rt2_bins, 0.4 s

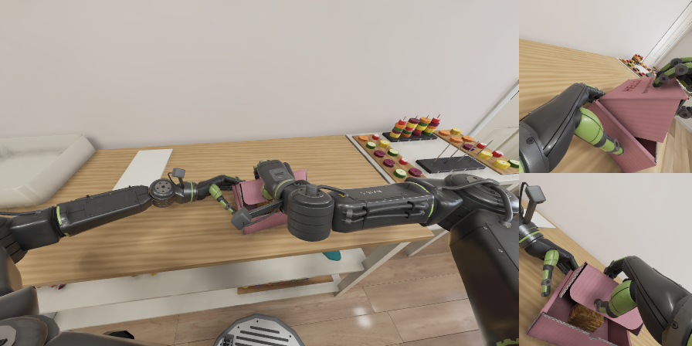R 424 47 152, 42 19 -89, 81 36 46, 42, tips 15 19 124, 24 76 125, 7 76 125, -10 41 62, -21 40 56. L 451 126 60, -15 -89 -42, -99 17 0, 96, tips 15 12 123, 21 -106 124, 4 -106 126, -13 -107 122, -28 -104 103. Base. Head 8 43. Camera 104 13 501, 72 10 -68, 14 -99 0

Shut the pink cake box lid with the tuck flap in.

0 127 128 126 129 125 128 183 128 126 128 128 128 128 128 129 129 128 129 126 128 129 126 128 128 128 128 128 128 1 128 128 128 128 128 128 128 128 128 128 128 128 128 128 128 128 128 128 128 128
